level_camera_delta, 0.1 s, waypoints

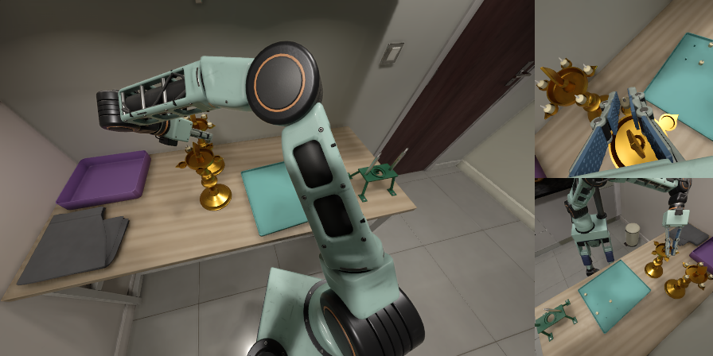R -223 402 512, 28 71 64, 91 0 -40, 17. Base. Camera 1503, 0 78 62, 100 0 0

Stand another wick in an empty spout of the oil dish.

R499511499500500500497 B500500500
